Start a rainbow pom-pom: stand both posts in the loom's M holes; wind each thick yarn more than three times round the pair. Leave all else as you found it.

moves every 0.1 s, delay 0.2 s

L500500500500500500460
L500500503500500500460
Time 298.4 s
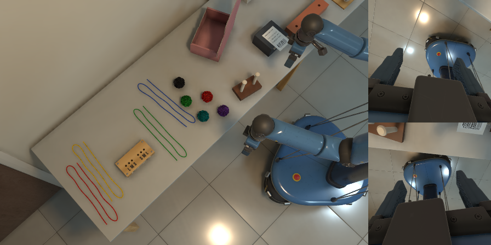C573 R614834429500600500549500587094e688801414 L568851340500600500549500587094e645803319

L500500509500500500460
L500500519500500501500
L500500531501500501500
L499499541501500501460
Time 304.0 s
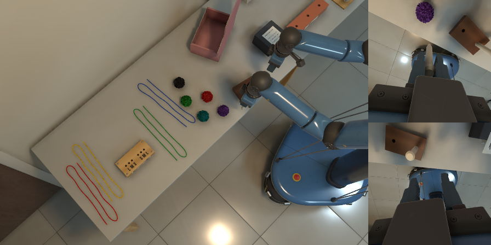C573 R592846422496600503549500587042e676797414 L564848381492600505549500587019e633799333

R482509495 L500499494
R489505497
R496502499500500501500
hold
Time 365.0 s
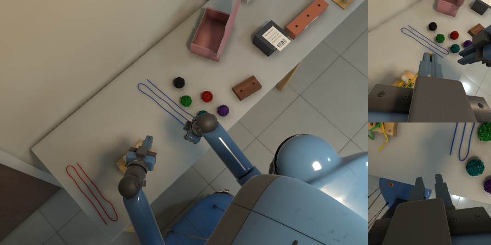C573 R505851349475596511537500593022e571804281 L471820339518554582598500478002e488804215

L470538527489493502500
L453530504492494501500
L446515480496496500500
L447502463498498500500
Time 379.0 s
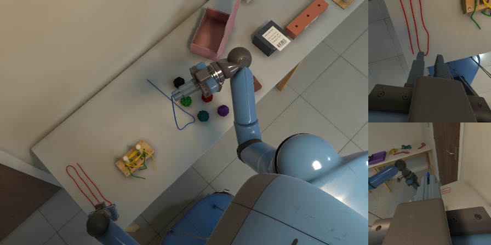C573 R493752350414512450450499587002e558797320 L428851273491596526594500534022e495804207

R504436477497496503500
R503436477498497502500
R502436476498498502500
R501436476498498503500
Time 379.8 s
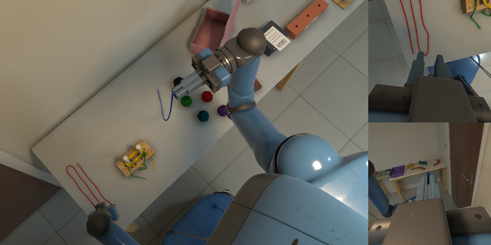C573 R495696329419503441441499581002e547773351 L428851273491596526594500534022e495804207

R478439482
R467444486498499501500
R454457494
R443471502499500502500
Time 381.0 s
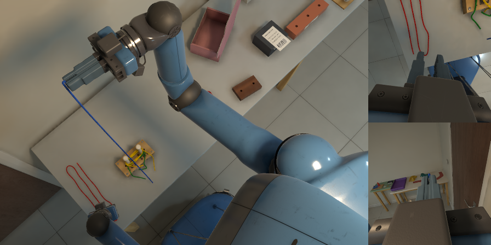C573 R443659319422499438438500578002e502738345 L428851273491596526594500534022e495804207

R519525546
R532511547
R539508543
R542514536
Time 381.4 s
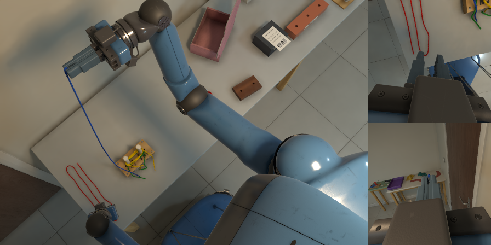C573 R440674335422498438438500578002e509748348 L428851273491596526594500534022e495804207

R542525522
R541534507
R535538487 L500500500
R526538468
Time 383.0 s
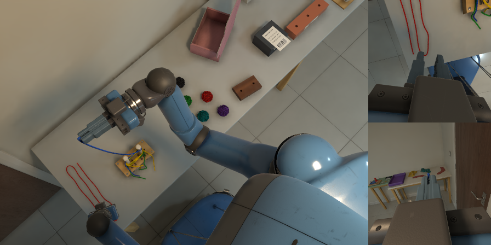C573 R439702303422498437437500578002e512777322 L428851273491596526594500534022e494804207

hold
hold
hold
hold
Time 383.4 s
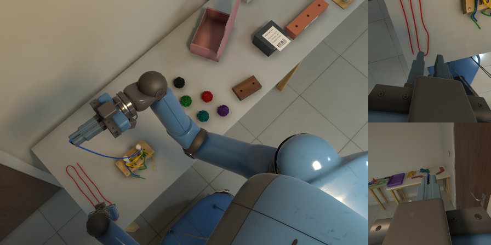C573 R436704302422498438438500578002e511777320 L428851273491596526594500534022e495804207

hold
R500499499
R500499499
hold
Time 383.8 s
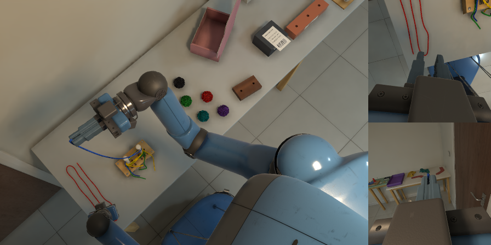C573 R436704302422498438438500578002e511777320 L428851273491596526594500534022e495804207

hold
R491505500
R480511503
R470523511
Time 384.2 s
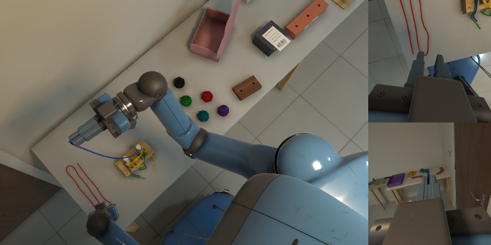C573 R435704302422498438438500578002e511777320 L428851273491596526594500534022e494804207

R465533522500501499500
R472537534
R485534544
R505524551501501500500
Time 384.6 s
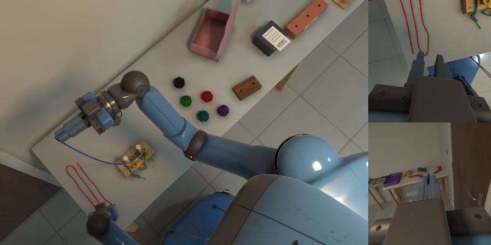C573 R422715309422498438438500578002e511777319 L428851273491596526594500534022e495804207

R523514553
R536506549
R543502544
R546501541500501499500
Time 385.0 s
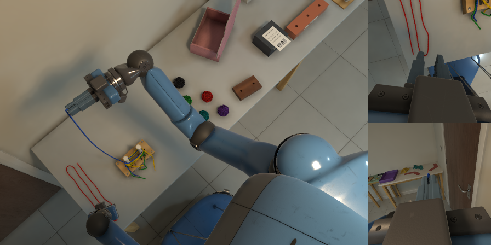C573 R426725331421499439439500579002e517778326 L428851273491596526594500534022e494804207

R547502539
R550508533501500499500
R551517522501500499500
R547529501
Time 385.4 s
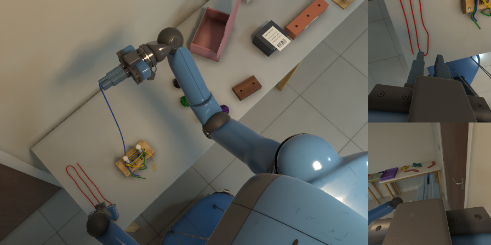C573 R447726349420500440440500580002e528779336 L428851273491596526594500534022e495804207

R541538482500500499500
R533543469501501499500
R523542461
R503533453501500499500
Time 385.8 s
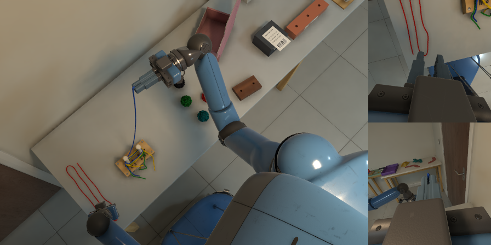C573 R467740349419501441441500581002e542788331 L428851274491596526594500534022e494804207

R483522448501501498500
R467511450501502498500
R456505454501502498500
R451503457501501498500
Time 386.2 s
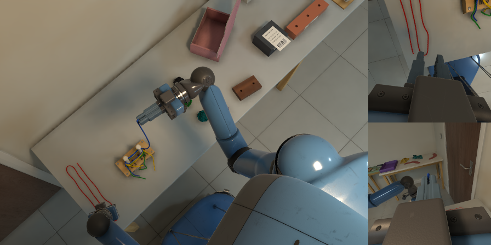C573 R465753328418503442442500582002e550799311 L428851273491596526594500534022e494804207

R449503461501501498500
R446510470501502499500
R445519481501502499500
R450531499502503497500
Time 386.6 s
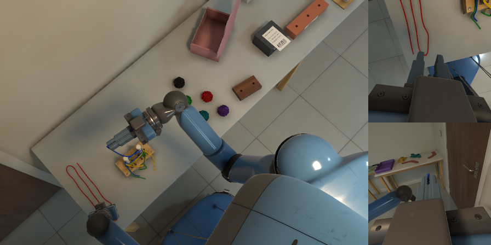C573 R443755310418506444444500583002e544799305 L428851273491596526594500534022e494804207

R458541518503505496500
R471543535503507495500
R487538546503507495500
R510525551502505496500
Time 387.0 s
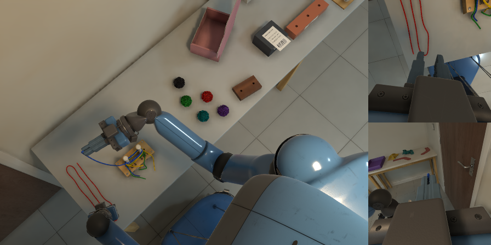C573 R423770312415512448448500585002e536797305 L428851273491596526594500534022e495804207

R530511552501503497500
R542504549502502497500
R547502545502502496500
R550504541502504495500
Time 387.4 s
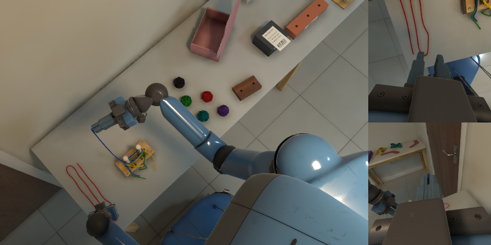C573 R430779335413518455454500589002e537795311 L428851273491596526594500534022e495804207

R551509536503504495500
R551520522502504496500
R550531506502505496500
R544541488502505495500
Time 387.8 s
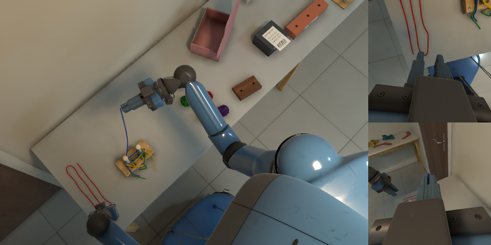C573 R453783352412525460459499591002e546797315 L428851273491596526594500534022e495804207

R534546474502505494500
R521545461503505492500
R508538453503506491500
R489527449503506491500
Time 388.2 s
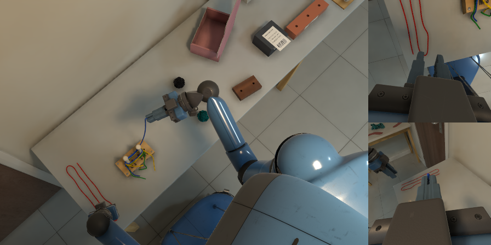C573 R470802345411534469467500594002e559803300 L428851273491596526594500534022e494804207

R472516449502505492500
R461509452501504494500
R454505458501503496500
R448506464501503497500
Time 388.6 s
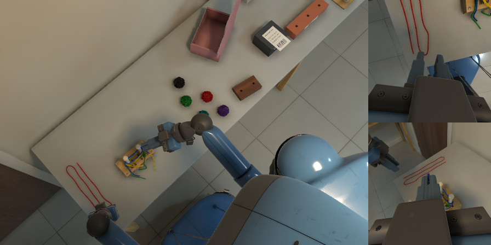C573 R463812322414546478475500597002e570804283 L428851273491596526594500534022e494804207

R444510470500503497500
R444520480501503495500
R446530492502505492500
R454540507502507489500
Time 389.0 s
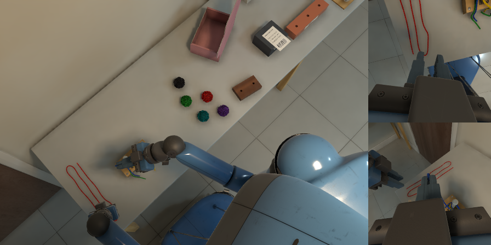C573 R440817308416551482479500598002e563804288 L428851273490596526594500534022e494804207

R466544522501509487500
R490533540501507489500
R514519553501505493500
R533508554500503497500
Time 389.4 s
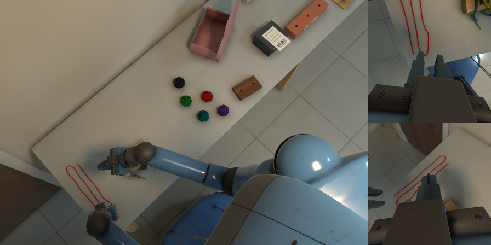C573 R422834313424565492489500599002e545801293 L428851273491596526594500534022e495804207

R544503549500502498500
R546507546500503497500
R545515544500504494500
R544526540501505491500
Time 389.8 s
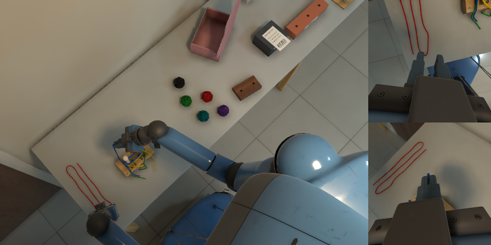C573 R438838336428569495494500600002e548801297 L428851273491596526594500534022e494804207

R543536532501506490500
R543543516500507491500
R543544498500506492500
R536538474500504495500
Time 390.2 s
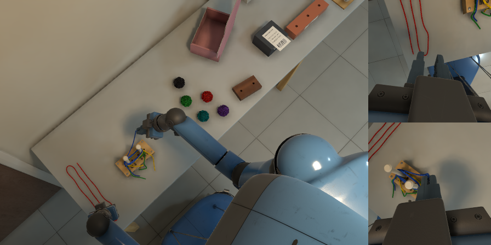C573 R458851351437577501502500600002e554802298 L428851273491596526594500534022e495804207

R524529455500503497500
R499511449500502497500
R476499453500501498500
R466510463499502497500
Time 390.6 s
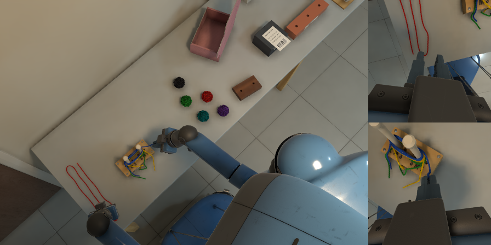C573 R471866338443582505508500600002e565804288 L428851273491596526594500534022e494804207

R468526474499502496500
R480529485
R494524493
R500513497
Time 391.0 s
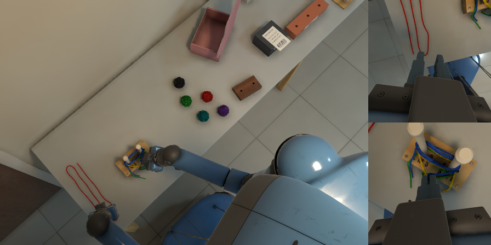C573 R458873323447585506510499599002e561804289 L428851273491596526594500534022e495804207

R501503499
hold
hold
hold
